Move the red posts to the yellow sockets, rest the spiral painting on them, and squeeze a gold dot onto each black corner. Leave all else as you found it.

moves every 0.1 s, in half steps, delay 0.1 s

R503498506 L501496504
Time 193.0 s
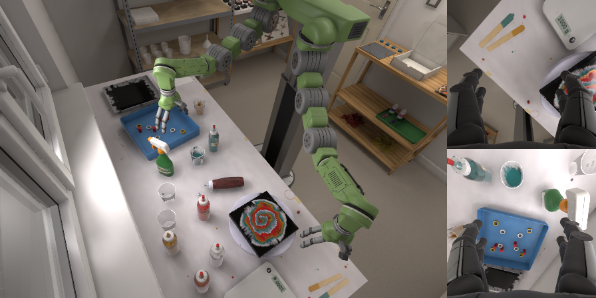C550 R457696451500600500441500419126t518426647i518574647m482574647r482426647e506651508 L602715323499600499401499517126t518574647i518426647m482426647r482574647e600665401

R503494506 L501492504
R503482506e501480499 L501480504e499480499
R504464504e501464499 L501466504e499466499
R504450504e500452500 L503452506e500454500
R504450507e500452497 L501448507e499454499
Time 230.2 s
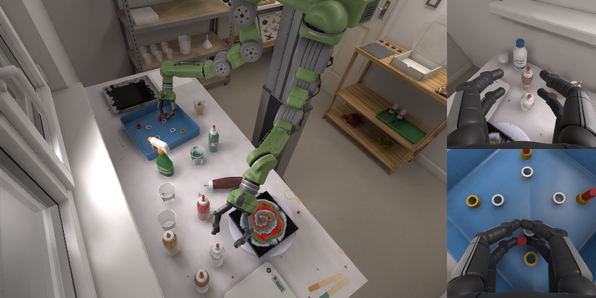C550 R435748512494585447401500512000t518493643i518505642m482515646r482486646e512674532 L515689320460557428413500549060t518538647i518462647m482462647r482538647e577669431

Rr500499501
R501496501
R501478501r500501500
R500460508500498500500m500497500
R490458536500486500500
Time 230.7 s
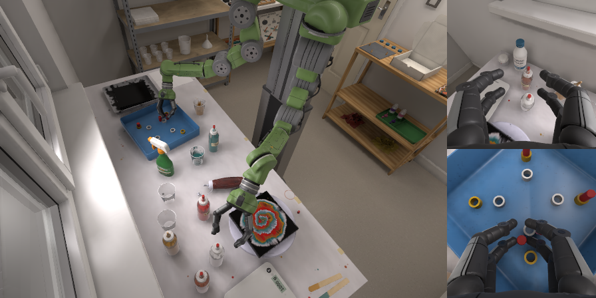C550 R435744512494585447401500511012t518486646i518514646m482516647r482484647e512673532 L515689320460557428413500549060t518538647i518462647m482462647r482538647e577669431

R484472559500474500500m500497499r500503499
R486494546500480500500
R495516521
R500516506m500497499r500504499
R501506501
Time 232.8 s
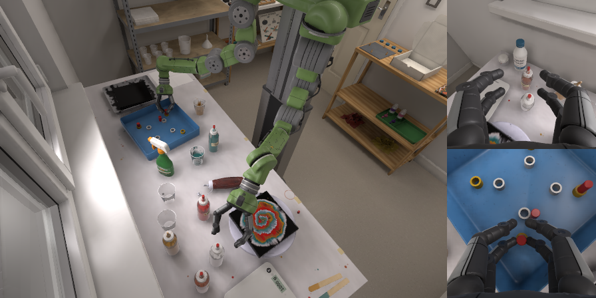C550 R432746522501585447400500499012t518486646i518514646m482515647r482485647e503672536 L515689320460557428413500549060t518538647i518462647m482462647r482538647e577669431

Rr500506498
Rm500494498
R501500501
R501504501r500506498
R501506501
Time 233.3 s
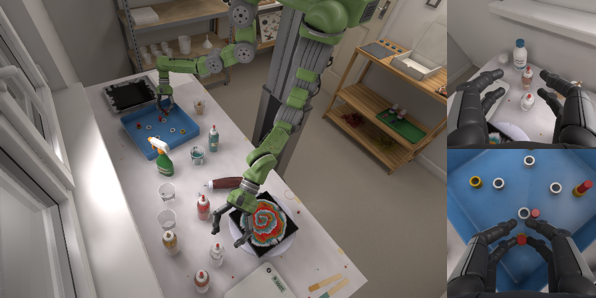C550 R432747522501585447400500499012t518486646i518514646m482515647r482485647e503672536 L515689320460557428413500549060t518538647i518462647m482462647r482538647e577669431

R501506501m500493498
Rt500497500i500503500m500496498r500503498
Rt500493500i500507500m500501498r500499498
Rm500502498r500498498
Rm500503499r500497499
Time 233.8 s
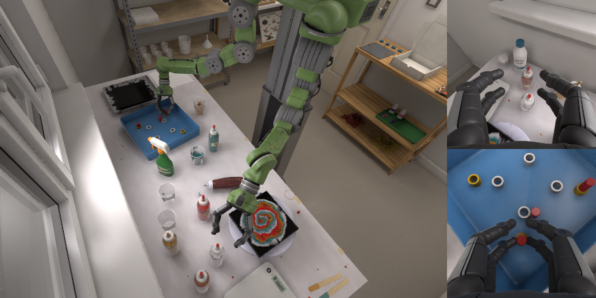C550 R432748522501585447400500499021t518481646i518518646m482516646r482484646e503672536 L515689320460557428413500549060t518538647i518462647m482462647r482538647e577669431

R501500499m500503500r500497500
Rm500504501r500496501
R503496500
R500476500m500502501r500498501
R499458496497498500500
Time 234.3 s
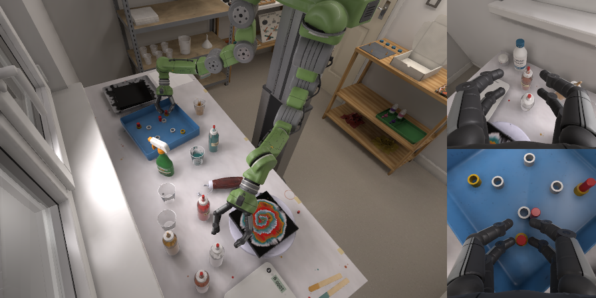C550 R432748522501585447400500499026t518479646i518521646m482520646r482480646e503672536 L515689320460557428413500549060t518538647i518462647m482462647r482538647e577669431

R489460480483492499500
R480470464470486498500
R472478455465484497500
R472486458465484497500
R483502473477490499500
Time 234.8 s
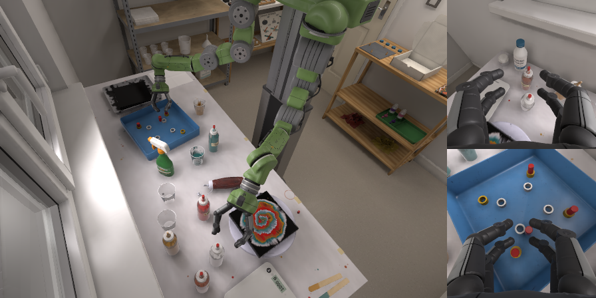C550 R427739513508572431401501489026t518479646i518521646m482521646r482479646e491668539 L515689320460557428413500549060t518538647i518462647m482462647r482538647e577669431

R493516490
R503514497497500500500
R504504499
R503500500
hold
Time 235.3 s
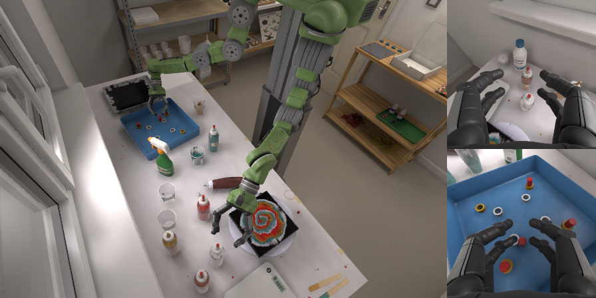C550 R426741510511566426401501486026t518479646i518521646m482521646r482479646e487668540 L515689320460557428413500549060t518538647i518462647m482462647r482538647e577669431

hold
hold
hold
R500512497
R500524494
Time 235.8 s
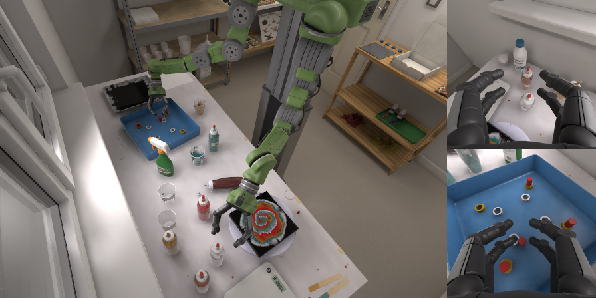C550 R425741510511566426401500486026t518479646i518521646m482521646r482479646e487668540 L515689320460557428413500549060t518538647i518462647m482462647r482538647e577669431

R502528496
R501524499
R503514500
hold
R501498501501500501500
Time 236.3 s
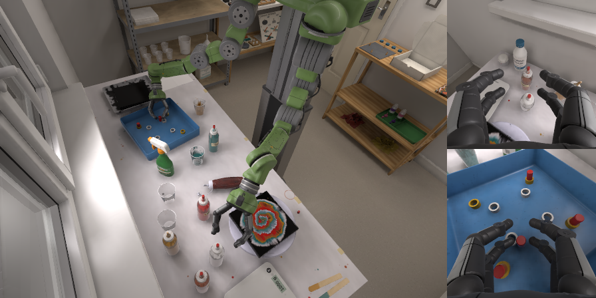C550 R425747509511566426401501486026t518479646i518521646m482521646r482479646e485669540 L515689320460557428413500549060t518538647i518462647m482462647r482538647e577669431

Rt500502500i500498500m500498500r500502500
Rt500505500i500496500m500495500r500505500
R503498500i500496500
Rt500505500i500496500m500495500r500505500
Rt500502499i500497499m500497499r500503499
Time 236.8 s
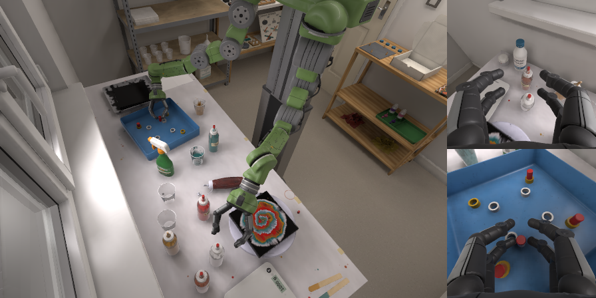C550 R425747509511567426401500486019t518483646i518518646m482517646r482483646e485669540 L515689320460557428413500549060t518538647i518462647m482462647r482538647e577669431

Rt500505498i500491497m500491497r500509497
Rt500509496i500485494m500485494r500515494
Rt500511495i500484493m500481492r500519492
Rt500508497i500489495m500482492r500518492
Rt500501500i500498500m500487495r500513495
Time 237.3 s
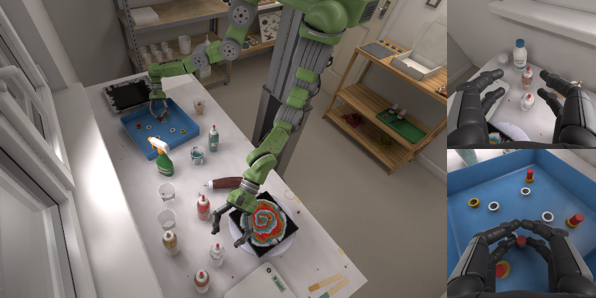C550 R425747509511567426401500486000t518492643i518505642m482514646r482486646e485669540 L515689320460557428413500549060t518538647i518462647m482462647r482538647e577669431

Rt500494502i500508503m500498499r500503499
R503494500t500494503i500509505m500500501r500500501
R504472499t500495503i500508504
R513452493500498500500
R542456475500482500500r500502500
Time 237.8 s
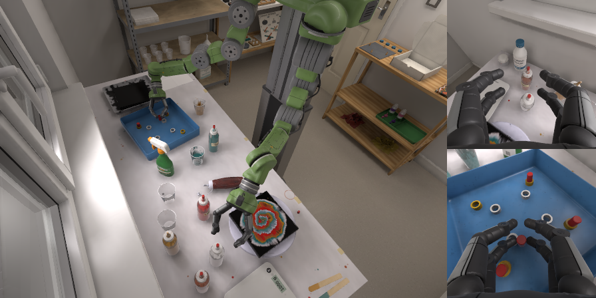C550 R426742509511567427401500485011t518486647i518513646m482516647r482484647e488668539 L515689320460557428413501549060t518538647i518462647m482462647r482538647e577669431

R575474452499466499500m500498500r500503500
R594488437499458499500r500503499
R603494431500454500500m500497499r500503499
R606496431499452499500r500503499
R600500437499456499500m500496499r500503499
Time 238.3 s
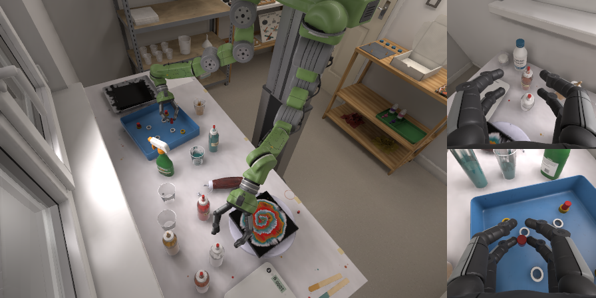C550 R447738495533568434411500455012t518486647i518514647m482516647r482485647e497668532 L515689320460557428413500548060t518538647i518462647m482462647r482538647e577669431

R569514457499470499500m500496499
R538524479497484500500r500504499
R514520492m500496498r500504498
R504508499499498499500
Rm500496498
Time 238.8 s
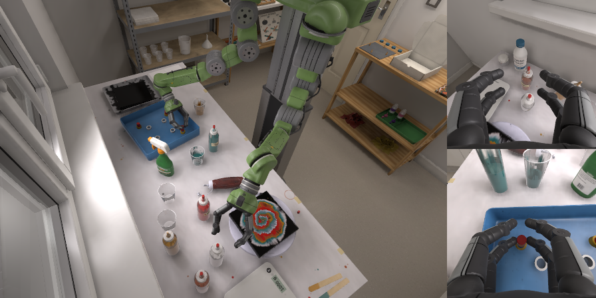C550 R460742488546567441421500438012t518486647i518514647m482515647r482485647e503670528 L515689320460557428413500549060t518538647i518462647m482462647r482538647e577669431

Rr500505498
R504500502m500495498
hold
hold
hold
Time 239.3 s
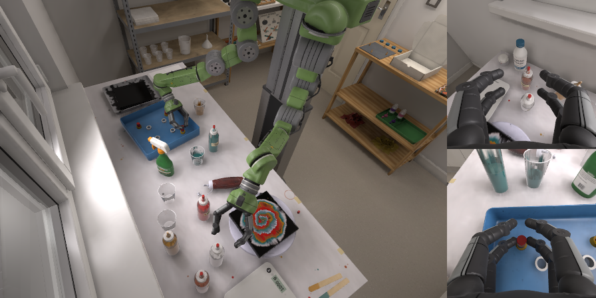C550 R461742488546567441421500438012t518486647i518514647m482515646r482485647e503670528 L515689320460557428413500549060t518538647i518462647m482462647r482538647e577669431

R503506503e501510499 Le499498499
R506510503m500495499r500506498
R504510502m500494499
R501508501
R501508501
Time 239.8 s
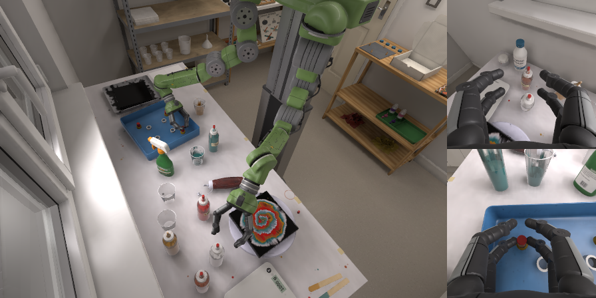C550 R461744488546567441421500438012t518486647i518514647m482515647r482485647e503672528 L515689320460557428413500549060t518538647i518462647m482462647r482538647e577669431

R501508501m500494498
hold
Rr500506498
hold
Rm500493497
